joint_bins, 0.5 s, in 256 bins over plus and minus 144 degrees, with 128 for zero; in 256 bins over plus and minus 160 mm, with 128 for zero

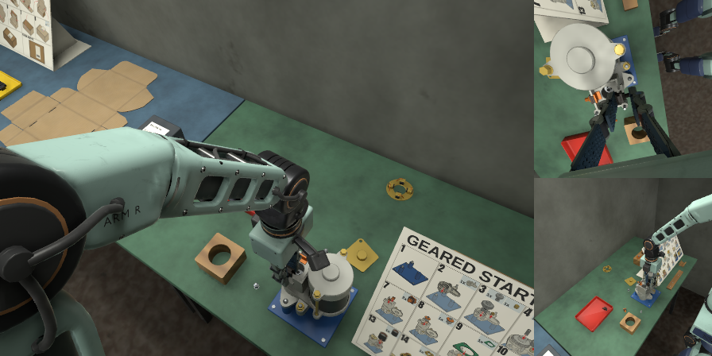R joints -28 15 -24 127 9 40 87, 394 44 1032, 0 0 -100, -100 -2 0, 23. Torso joints 442. Base. Camera 163 -159 1719, 45 42 -79, 58 -81 -10

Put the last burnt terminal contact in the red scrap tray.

127 133 131 116 128 135 124 26 128 128 128 128
